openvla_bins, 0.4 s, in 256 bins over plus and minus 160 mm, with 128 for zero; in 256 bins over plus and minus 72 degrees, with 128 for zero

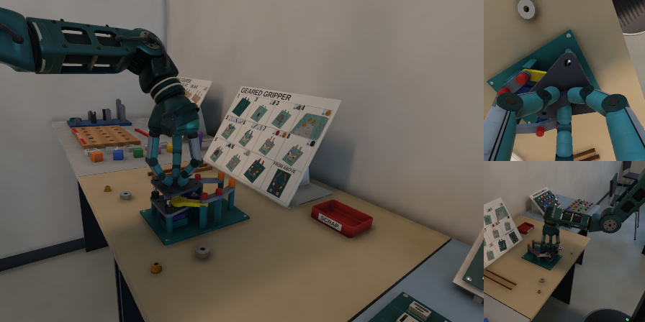R -134 33 563, -7 95 30, -92 -18 36, 12, tips 0 -16 152, 11 7 152, -12 7 153. Base. Camera 318, 7 -95 -31

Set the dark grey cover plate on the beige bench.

167 142 77 128 128 128 1 128 128 128 129 128 128 128 128 128 128 128 128
